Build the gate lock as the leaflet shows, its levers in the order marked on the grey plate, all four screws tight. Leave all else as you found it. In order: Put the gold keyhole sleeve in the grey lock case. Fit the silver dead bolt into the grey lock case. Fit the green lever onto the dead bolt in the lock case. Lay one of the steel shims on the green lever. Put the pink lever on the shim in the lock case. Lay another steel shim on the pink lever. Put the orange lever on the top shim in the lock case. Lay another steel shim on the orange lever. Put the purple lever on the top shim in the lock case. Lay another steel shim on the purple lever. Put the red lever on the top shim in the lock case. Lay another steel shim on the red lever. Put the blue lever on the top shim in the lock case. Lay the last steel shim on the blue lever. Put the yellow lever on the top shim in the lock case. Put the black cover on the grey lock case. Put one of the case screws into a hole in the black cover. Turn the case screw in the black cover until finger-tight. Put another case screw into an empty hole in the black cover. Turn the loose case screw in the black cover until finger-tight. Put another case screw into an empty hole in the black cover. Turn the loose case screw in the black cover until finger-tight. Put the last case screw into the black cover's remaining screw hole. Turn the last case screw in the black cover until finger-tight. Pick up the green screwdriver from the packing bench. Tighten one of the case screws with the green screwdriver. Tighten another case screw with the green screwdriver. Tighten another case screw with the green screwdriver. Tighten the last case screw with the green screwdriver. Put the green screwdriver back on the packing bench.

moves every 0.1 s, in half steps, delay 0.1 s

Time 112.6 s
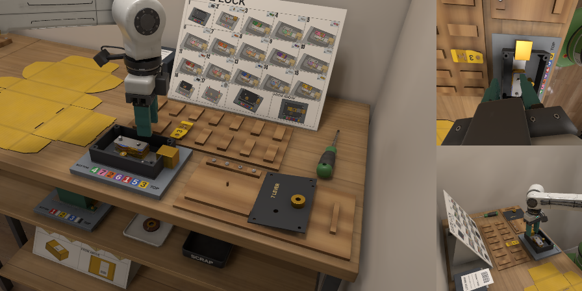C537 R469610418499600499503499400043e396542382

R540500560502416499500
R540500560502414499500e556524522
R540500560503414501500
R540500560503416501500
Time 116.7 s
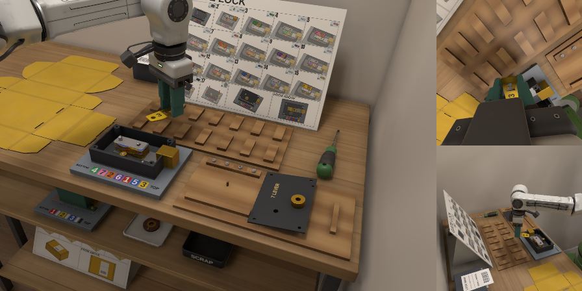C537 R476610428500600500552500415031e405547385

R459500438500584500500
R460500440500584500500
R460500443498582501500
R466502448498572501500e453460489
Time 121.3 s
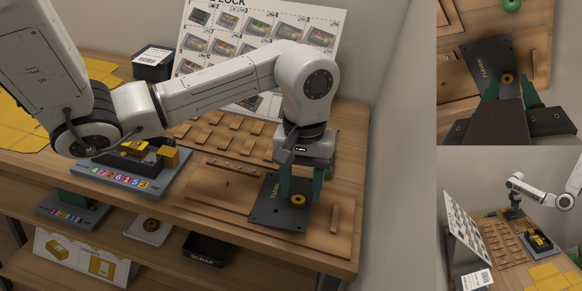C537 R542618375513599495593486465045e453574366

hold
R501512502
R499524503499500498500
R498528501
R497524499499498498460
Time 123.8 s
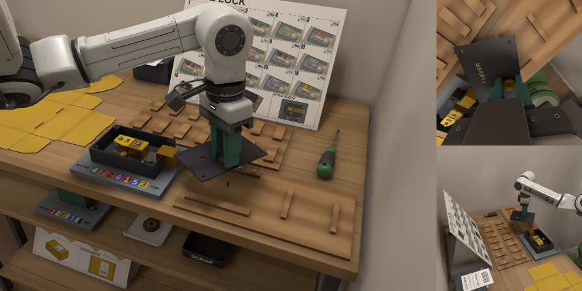C537 R501608388505600494545492411026e414557379

R379498540506562501500
R380498539506562501500
R381498540507562500500e405432476
R385498538507560500500e415436468
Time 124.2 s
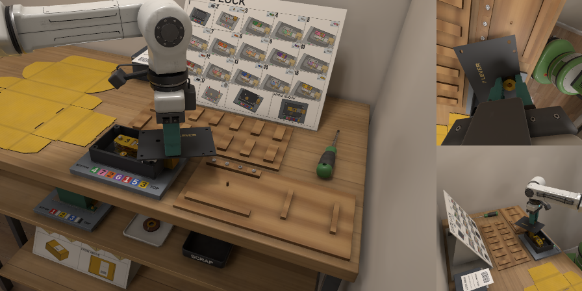C537 R475609396501600496501496400026e392542377

R398502533506552501500
R416510528506542501500
R452520518504526500500
R481524507503510501500
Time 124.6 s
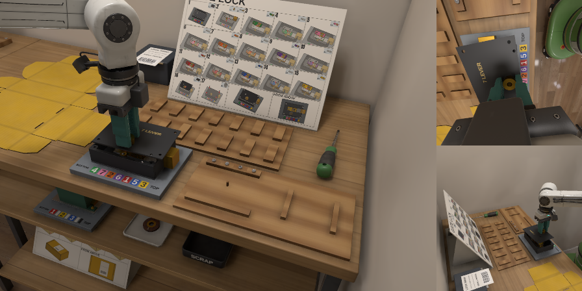C537 R456610403500600500467500406026e381532372

R498516501
hold
hold
hold
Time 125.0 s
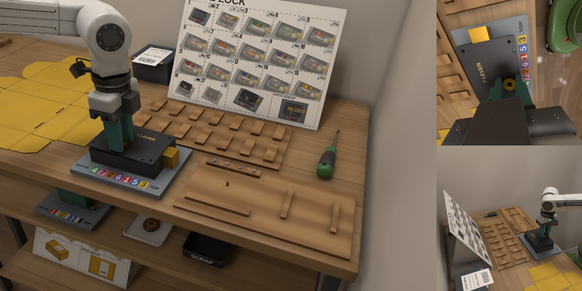C537 R455614403500600500465500406026e381533372

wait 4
R500500500500500496500
R500502500500502493500
R500504500500500493500
R502508499501500497510
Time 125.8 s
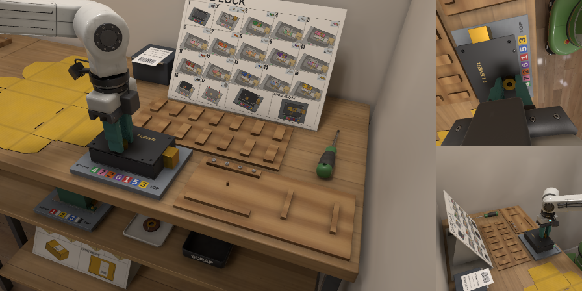C537 R455614403504600499464501407026e380534370

hold
hold
hold
hold
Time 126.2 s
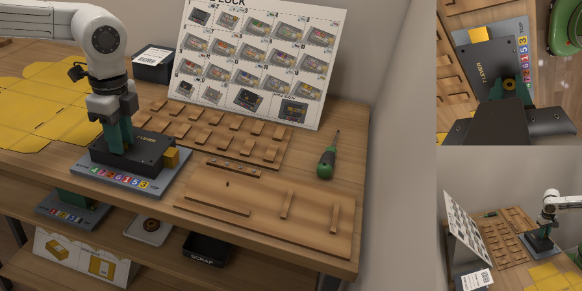C537 R455615403504600499465501406026e380534370

R500500500
hold
hold
R507482500
R520468502500500500483
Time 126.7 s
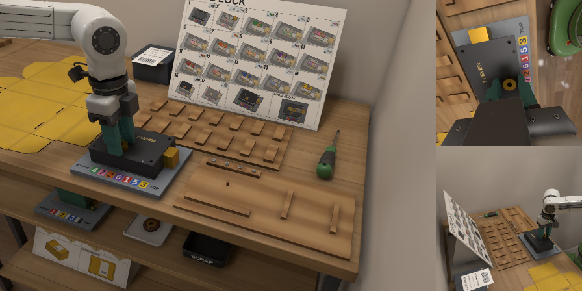C537 R455615403504600499465501407036e380534370

R554472504
R589484506499500503500
R609494508
R612498511500500504500
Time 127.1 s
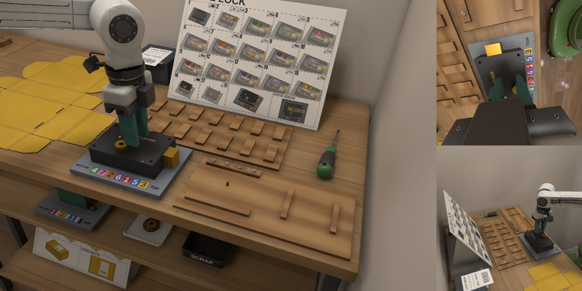C537 R466610404504600499464501407023e387536378

R615500511
R614502510501500502500
R604510509501500502500
R587522507
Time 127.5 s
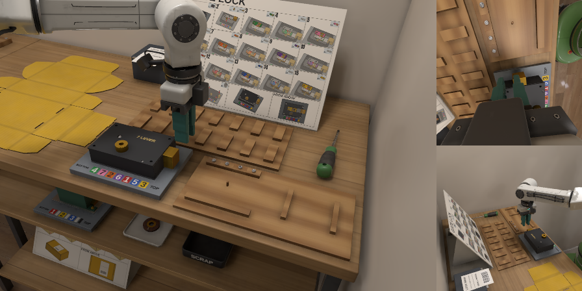C537 R492610407501600499464500407019e413543393

R554542504
R523552502503500501500
R504548500
R500534500
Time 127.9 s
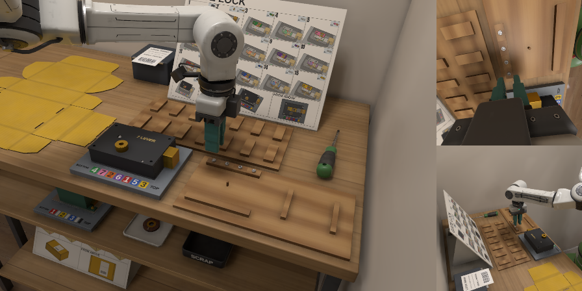C537 R502618408500600500464500407019e421546394

R498518501
hold
hold
hold
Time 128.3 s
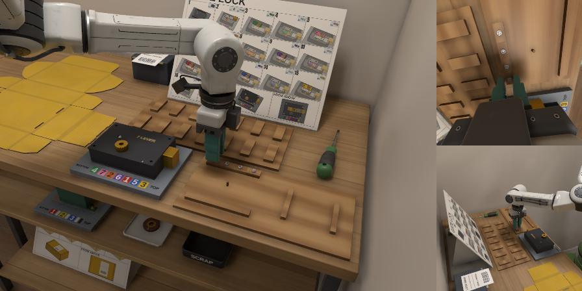C537 R502623408500600500464500407019e422548393

R499506498
R499512498
R500516500
R498514501500500500481
hold
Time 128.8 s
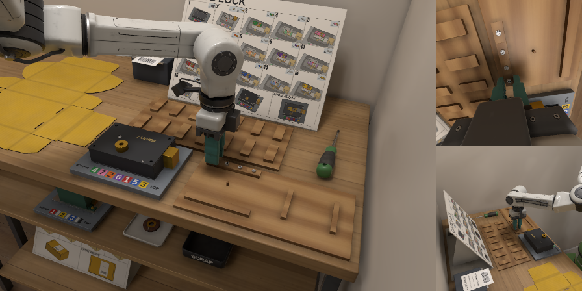C537 R502625408500600500464500407019e422549392

R500502500
hold
hold
hold
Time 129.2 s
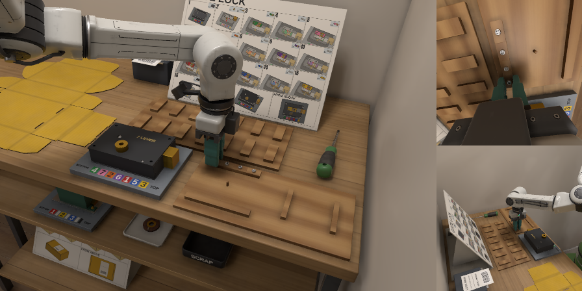C537 R502626408500600500464500407012e423549392

hold
hold
R500496500
R500476500
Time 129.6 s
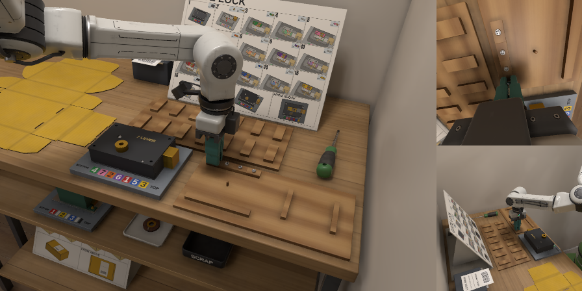C537 R502626408500600500464500407008e422549392

R500452500500498500500
R494428501498490501500
R488418503498474501500e479476511
R474444507500444500500e471494492
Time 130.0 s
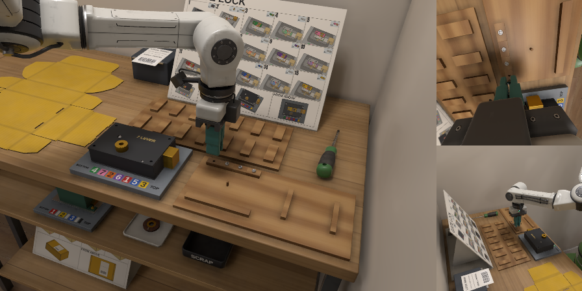C537 R502617408500600500467500406008e421546394

R461478513500416500500
R453498515498398501500
R452500513498394501500
R452500513500392500500
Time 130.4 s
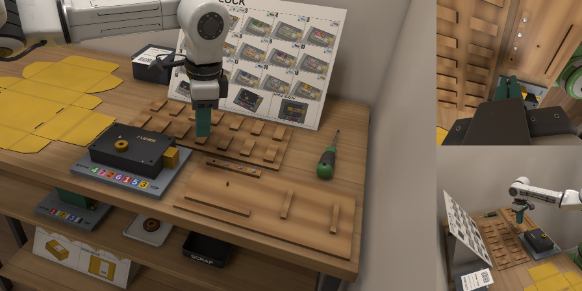C537 R494610410500600500522500402008e414549388

R452500513500392500500
R453500515500392500500
R453500515501392502500e492536446
R451500516499392503500
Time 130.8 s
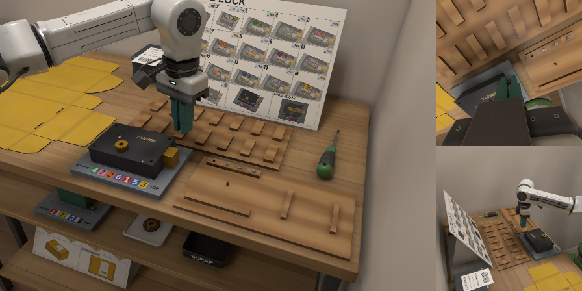C537 R483610414501600500590499455008e410560372

R450500514498394501500e500532451
R452500513500394500500e493520462
R452500513501392502500e483504476
R451500516500392500500e479496485
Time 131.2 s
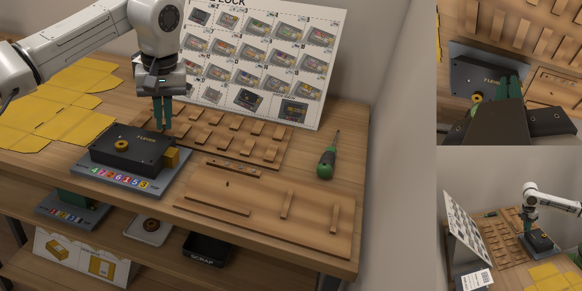C537 R473610417500600500595500532008e408565364

R451500516500392500500e486502478
R453500515500392500500e487504480
R452500513500394500500e494506478
R450500514498394501500e494506478
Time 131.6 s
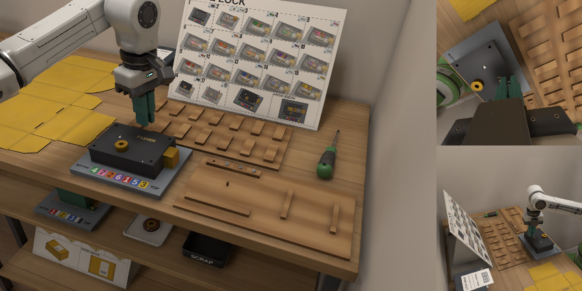C537 R462610420500600500544500590008e405565360

R453498515498394501500e502510477
R456500513500398500500e498506482
R458500512501406502500e503510482
R464500510501422502500e513514483
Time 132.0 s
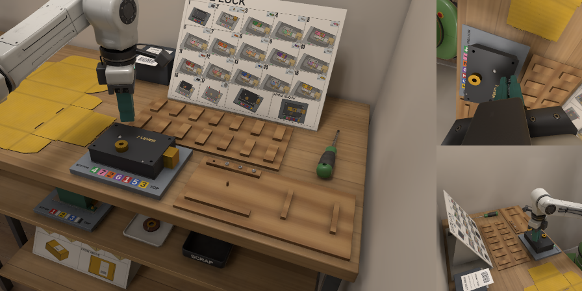C537 R453610423501600500478501598008e405567356

R475502509500440500500e518516484
R484514505500462500500
R492524503500482500500
R497518499
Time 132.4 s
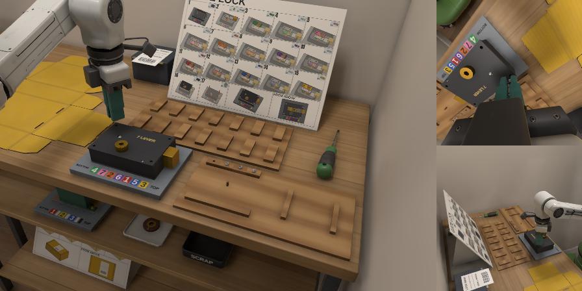C537 R447612425501600500436500577008e409570352

hold
hold
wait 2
R498500501
R498502501
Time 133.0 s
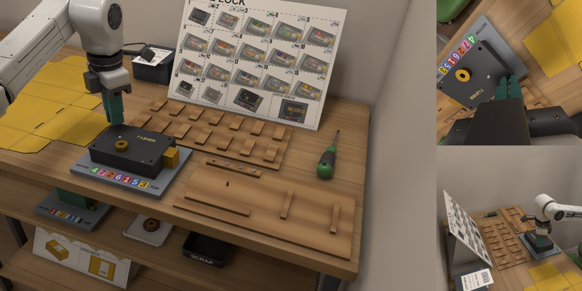C537 R447614424501600500436500577008e409570352

R500504500
R500506500
R500506500
R499504498
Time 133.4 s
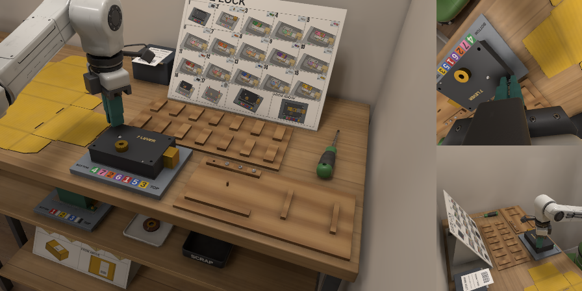C537 R447615425500600500436500577008e409571351

R500502500
R500504500
R500500500
hold
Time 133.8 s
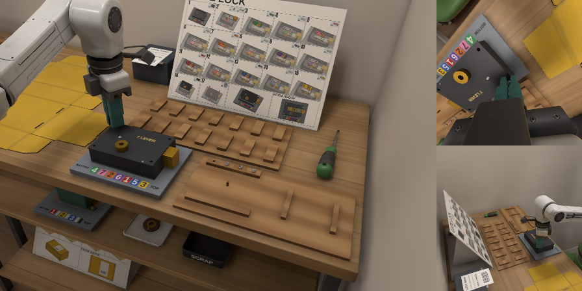C537 R447615424501600500436501577007e410571351

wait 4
R498500501500546500500
R498500501501592502500e453466522
R498500501501612502500
R498500501501614502500e446452531
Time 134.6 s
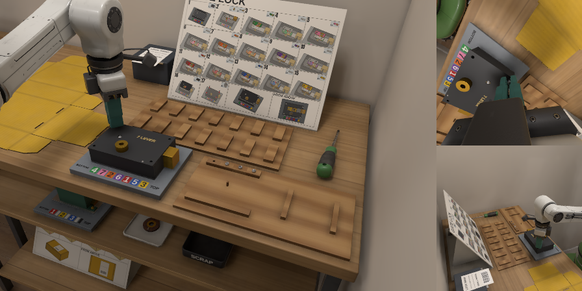C537 R447615425500600500463500593007e405568353

R498500501500616500500
R499500498500616500500
R499500498501616502500e458448535
R499500498501616502500
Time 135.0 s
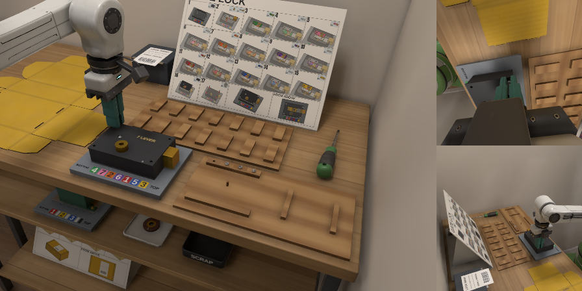C537 R447615425501600500544500590007e395558359

R499500498498616501500
R499500498498616501500e471446537
R499500498498616501500
R496500498501616502500
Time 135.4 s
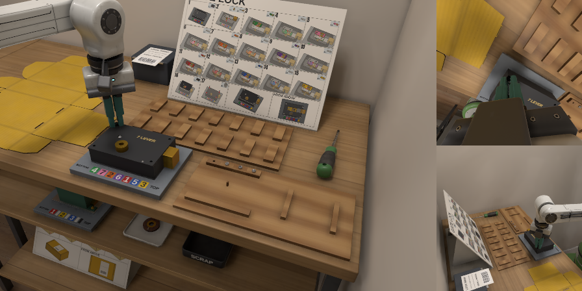C537 R447615425501600500599499517007e387544369

R496500498501616502500
R496500498499616503500e486448534
R496500498499616503500
R496500498499616503500
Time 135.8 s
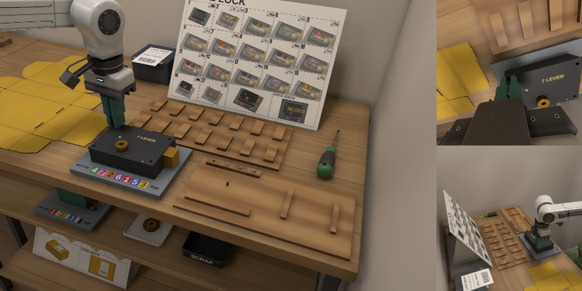C537 R447615425501600500578500438007e384535375

R496500498499614503500
R494500499499614503500e497454530
R494500499501616502500
R494500499501616502500
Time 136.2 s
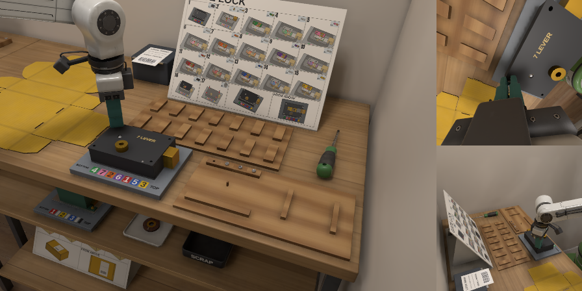C537 R447615425501600500517500401007e384528380

R496500500501616502500
R496500500499616503500e506458529
R496500500501616502500
R496500500501616502500
